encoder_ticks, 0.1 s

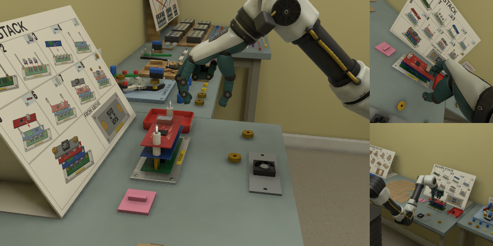R joints 33 14 103 6 -93 8, 570 -323 124, 3 -5 -100, 99 -15 4, 53, tips 15 13 125, 24 81 126, 6 81 125, -10 41 65, -21 40 59. Torso joints 290. Base. Camera 613 376 372, -1 -92 -40, -100 -1 3
2428,2203,3220,2118,990,2136,53,15,13,125,24,81,126,6,81,125,-10,41,65,-21,40,59,290,0,0,2048

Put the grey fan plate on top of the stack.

2335,2174,3322,2094,972,2153,53,15,13,125,24,82,125,6,81,126,-10,40,66,-21,39,60,290,0,0,2048
